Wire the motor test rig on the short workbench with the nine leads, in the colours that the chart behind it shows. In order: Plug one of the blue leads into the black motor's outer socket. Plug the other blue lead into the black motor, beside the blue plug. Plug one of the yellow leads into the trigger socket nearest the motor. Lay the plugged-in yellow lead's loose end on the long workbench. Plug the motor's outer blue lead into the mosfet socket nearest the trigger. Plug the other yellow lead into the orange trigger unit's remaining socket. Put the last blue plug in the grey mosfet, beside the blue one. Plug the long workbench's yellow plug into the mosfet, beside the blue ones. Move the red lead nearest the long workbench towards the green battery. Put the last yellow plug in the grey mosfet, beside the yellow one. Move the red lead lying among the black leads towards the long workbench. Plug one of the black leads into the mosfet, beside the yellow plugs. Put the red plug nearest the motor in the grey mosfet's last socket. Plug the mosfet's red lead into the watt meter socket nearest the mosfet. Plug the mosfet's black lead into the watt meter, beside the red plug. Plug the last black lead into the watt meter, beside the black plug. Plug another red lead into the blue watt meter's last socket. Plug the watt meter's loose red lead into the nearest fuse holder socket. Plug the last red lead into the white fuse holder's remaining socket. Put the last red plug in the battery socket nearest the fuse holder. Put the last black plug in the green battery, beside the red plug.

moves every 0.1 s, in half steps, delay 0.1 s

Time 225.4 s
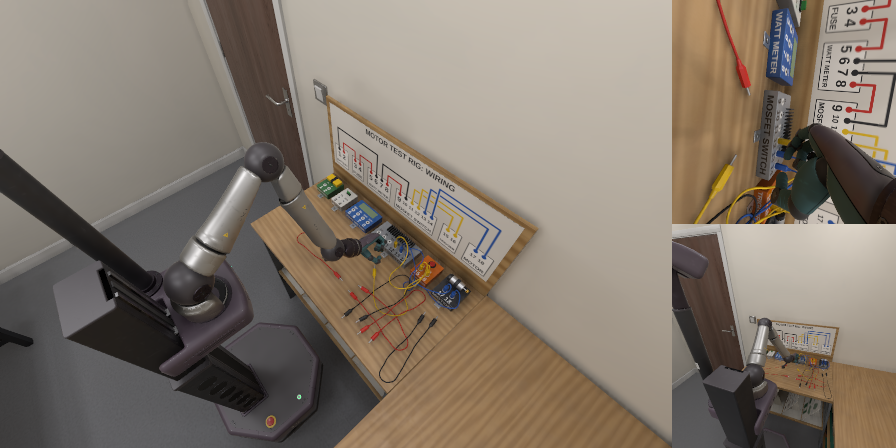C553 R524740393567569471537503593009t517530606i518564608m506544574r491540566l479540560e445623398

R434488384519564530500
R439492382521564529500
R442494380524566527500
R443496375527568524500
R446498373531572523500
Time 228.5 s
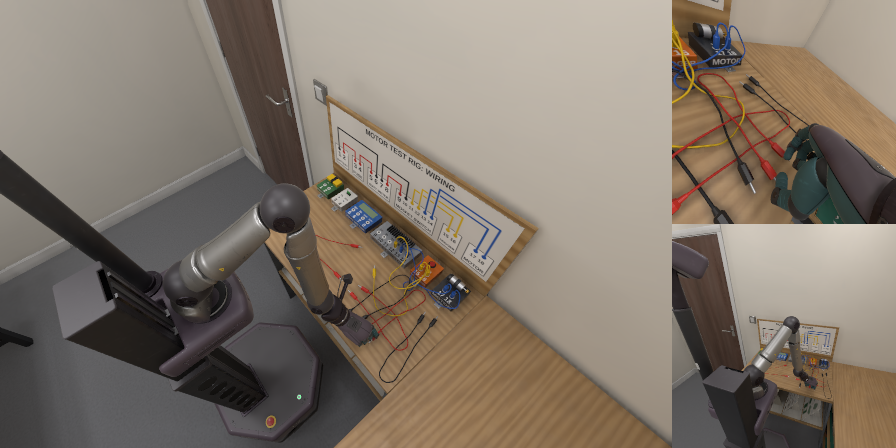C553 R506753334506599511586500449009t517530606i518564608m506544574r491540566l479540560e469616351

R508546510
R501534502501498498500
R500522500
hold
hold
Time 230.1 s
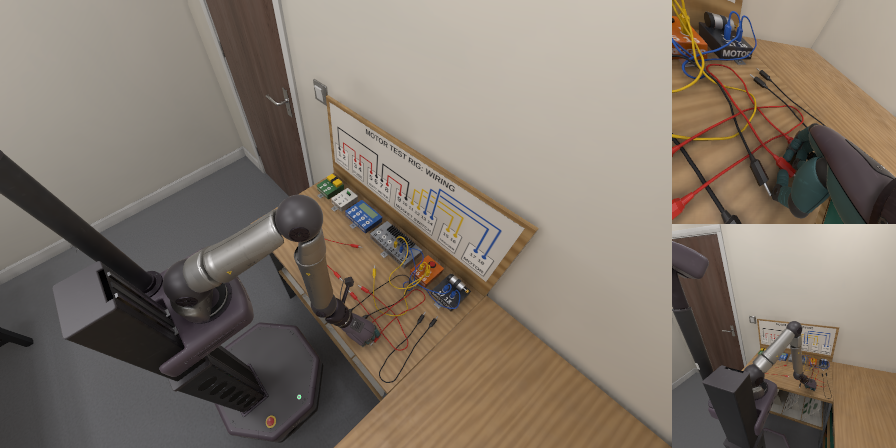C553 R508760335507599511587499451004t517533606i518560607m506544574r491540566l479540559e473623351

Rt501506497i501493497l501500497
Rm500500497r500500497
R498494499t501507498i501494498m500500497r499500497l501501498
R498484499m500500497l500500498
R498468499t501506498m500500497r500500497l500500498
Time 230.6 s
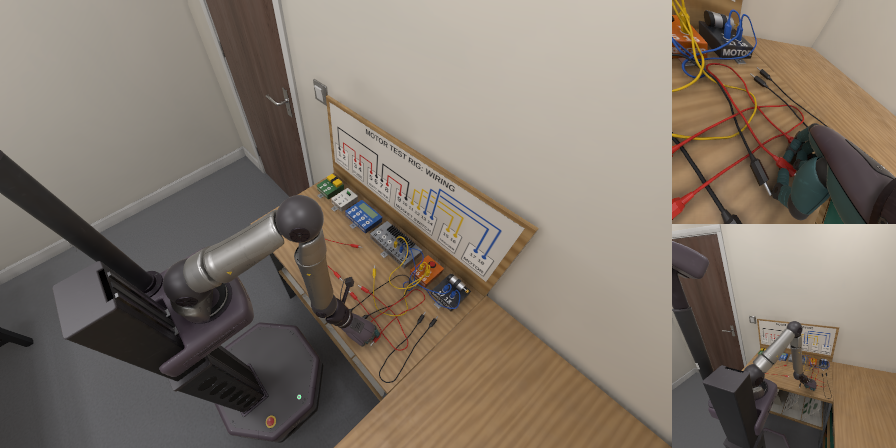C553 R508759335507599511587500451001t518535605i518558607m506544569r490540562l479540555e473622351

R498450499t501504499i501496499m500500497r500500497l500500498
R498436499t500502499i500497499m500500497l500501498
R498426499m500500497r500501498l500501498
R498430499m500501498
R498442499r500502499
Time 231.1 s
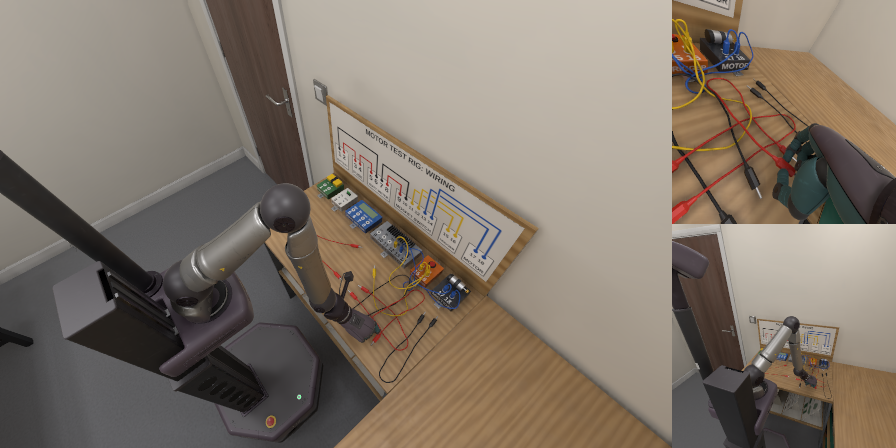C553 R508748335507599511587499451002t517534606i518559608m506544565r490541558l478541553e465611351

R498462499
R498478499
hold
hold
hold
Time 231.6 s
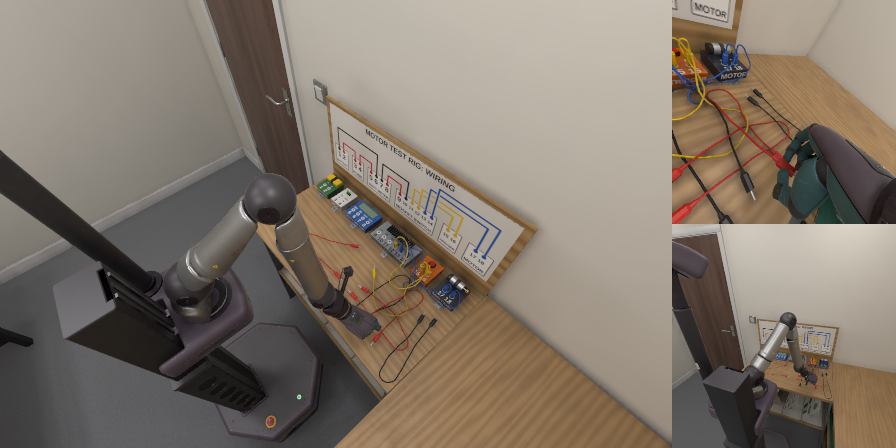C553 R508743335507599511587500451002t517534606i518559608m506545564r490542558l478541552e461607351

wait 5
R500488500499500502500t501503499i501496498m500500501
R501472502498500501500t501504498i501495497m500500499r500500499
R505442504495500503500r500501499l500501499
R508416502493500504500t501505498i501494497
R512392503490500506500r499501499
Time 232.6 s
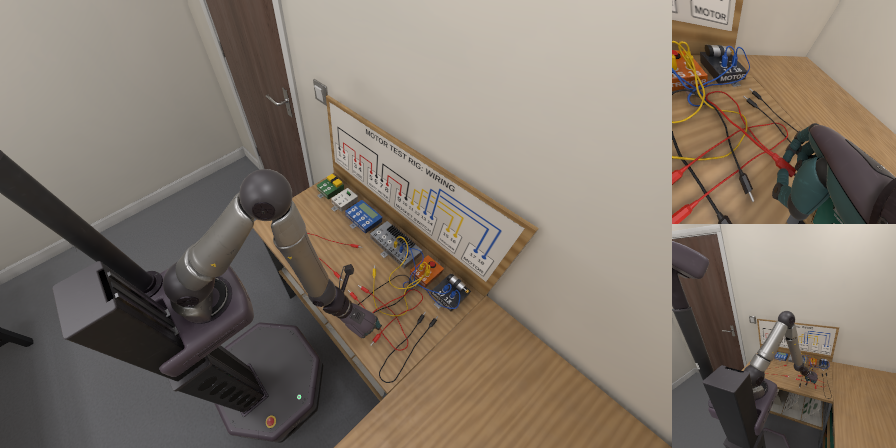C553 R508738336506599510587500451002t518534606i518558608m506545564r490543557l478541552e455601355

R515378504490500506500
R517368507490500506500
R517366507490500506500t500507497i501493497r500500499
R518366509488500507500t501508497
R524366511488500507500t501509496i502491496m500500499
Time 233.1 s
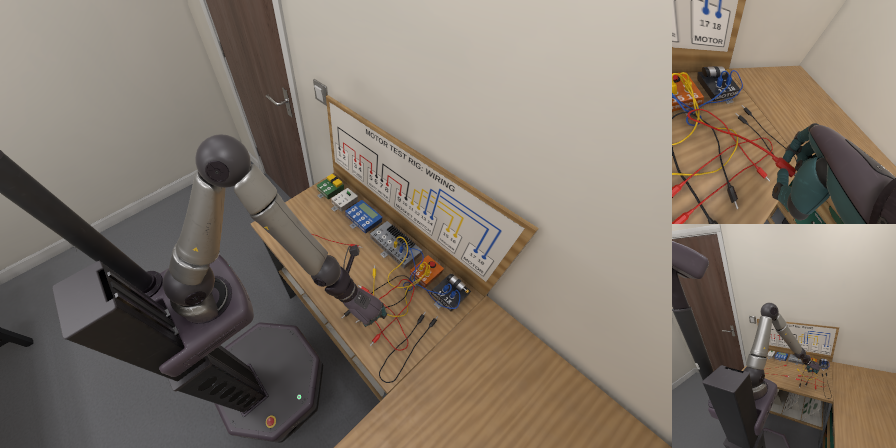C553 R511713336502600503587500451002t517534606i518558608m506545563r490543556l478542551e434592371

R530366512488500507500t502510496i502490495
R534366511488500507500t502511495i502489494
R536368512488500507500t502512494i502489493
R538370513486500506500
R540372513486500506500
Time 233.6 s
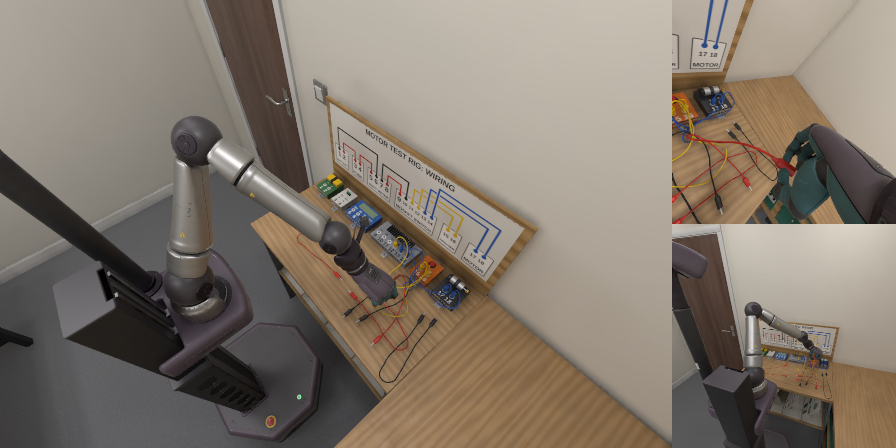C553 R517687339497600495588500452001t517535605i519557608m506545563r490543556l478542551e421593383

R539372515486500506500
R539374515488500507500
R539376515488500507500
R538382514490500508500
R536390514490500506500t502507497i499492495l500500499
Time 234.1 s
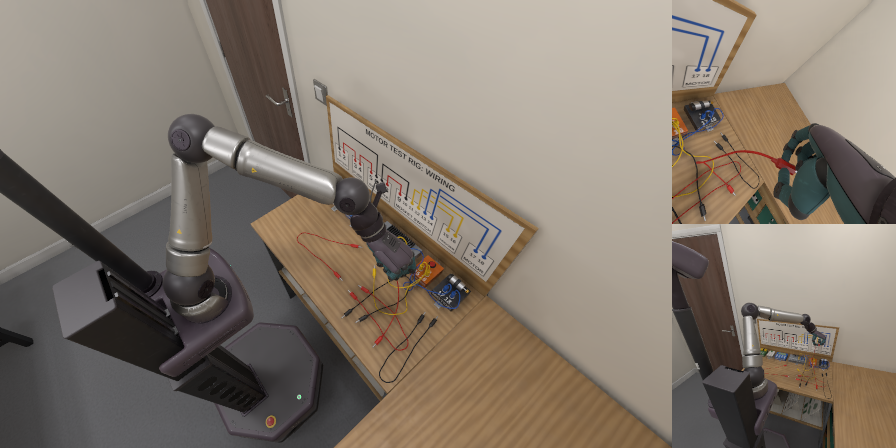C553 R525662342492599486588500452000t517536605i521557608m506545563r490543556l478542551e421595385

R534398513490500506500t502504499i499495497m500501500
R531404515490500506500
R529406514492500506500i501495498
R525410513493500504500
R518412509495500503500
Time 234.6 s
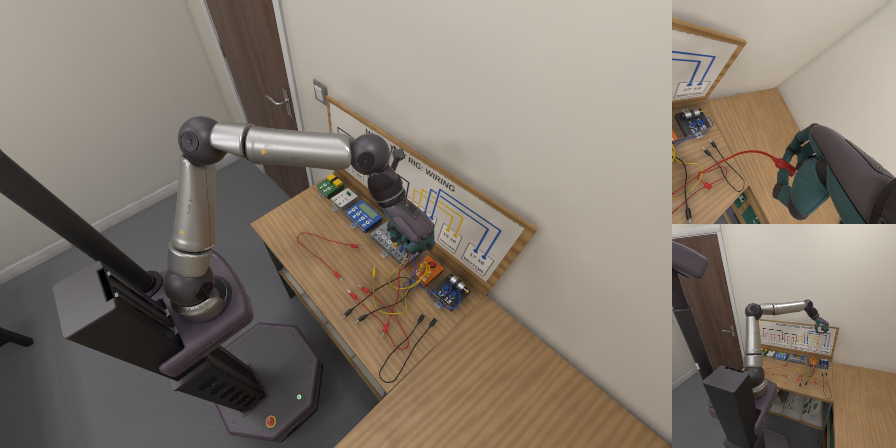C553 R532642345488597479588500452002t518534606i518558608m506545562r490543556l478542550e426596383

R509416505
R501418502498500501500
R496420501
R492424500
R492432498
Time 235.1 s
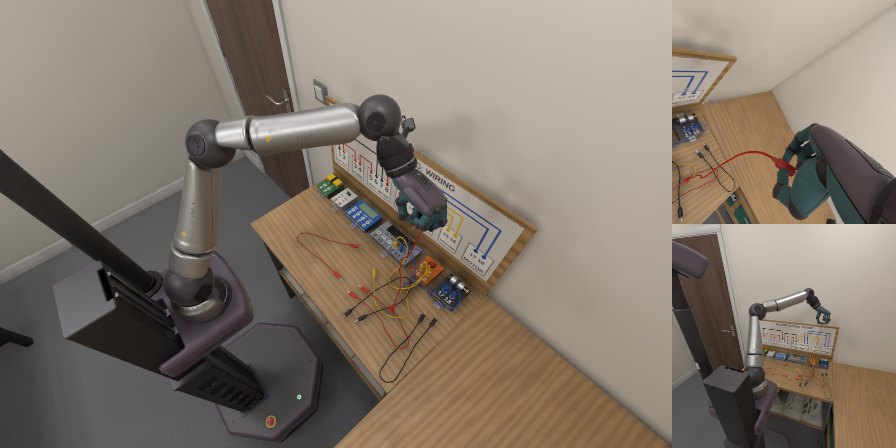C553 R534625346487596477587500452002t518534606i518558608m506546562r490543556l478542550e430595380

R494448498
R496464499
R497480497
R497488497
R497494497
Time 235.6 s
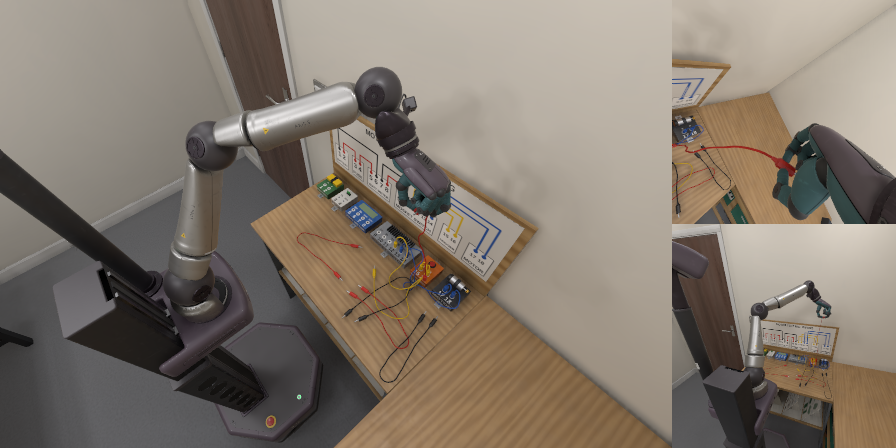C553 R533616346487596476588500452002t518534606i518558608m506546562r490543556l478542550e431594378

hold
hold
hold
hold
hold
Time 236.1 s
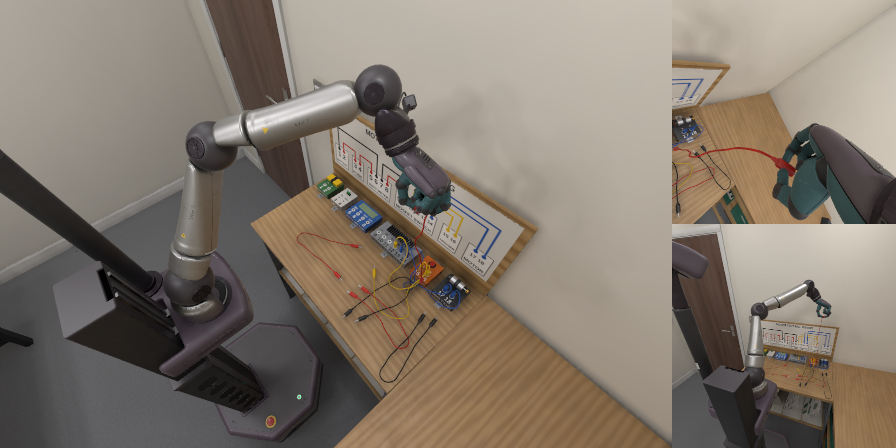C553 R533616346487596477588500452002t518534606i518558608m506546562r490543556l478542550e431594378

hold
hold
hold
hold
hold
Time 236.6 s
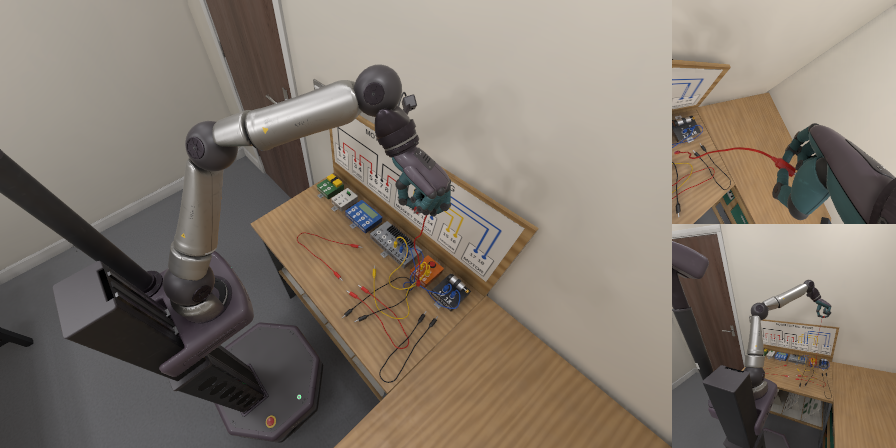C553 R533616346487596477588500452002t518534606i518558608m506546562r490543556l478542550e431594378

hold
hold
hold
hold
hold
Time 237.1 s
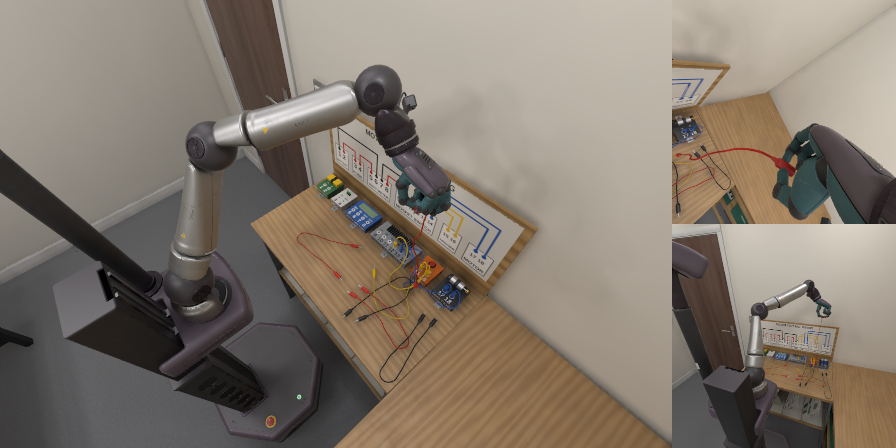C553 R533616346487596477588500452002t518534606i518558608m506546562r490543556l478542550e431594378

hold
hold
hold
hold
hold
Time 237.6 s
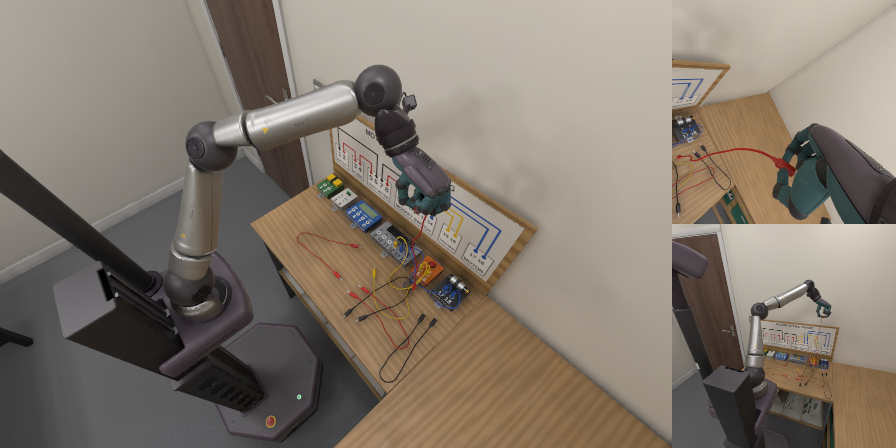C553 R533616346487596477588500452002t518534606i518558608m506546562r490543556l478542550e431594378

hold
hold
hold
hold
hold
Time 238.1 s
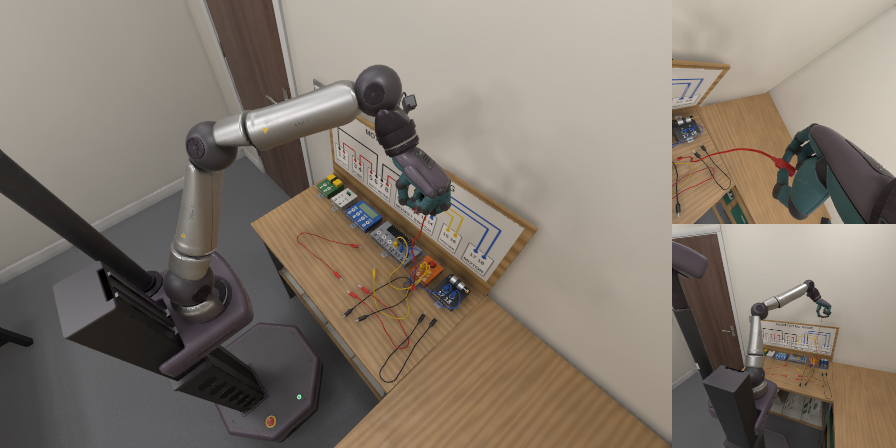C553 R533616346487596477588500452002t518534606i518558608m506546562r490543556l478542550e431594378

hold
hold
hold
hold
hold
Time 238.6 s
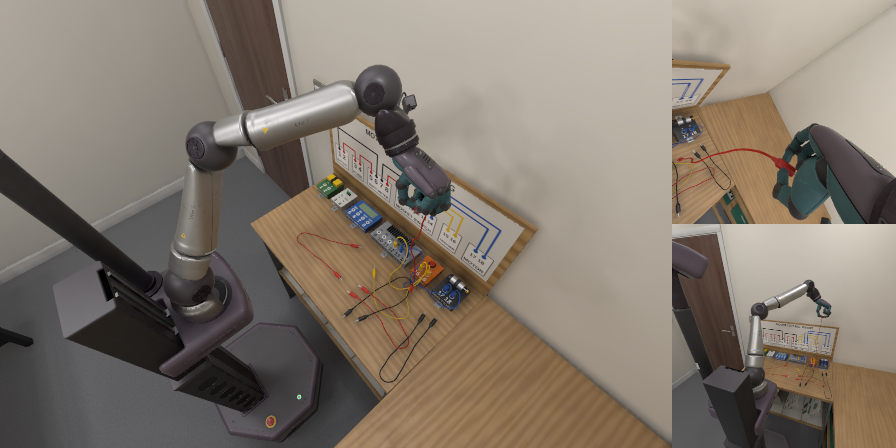C553 R533616346487596477588500452002t518534606i518558608m506546562r490543556l478542550e431594378

hold
hold
hold
hold
hold
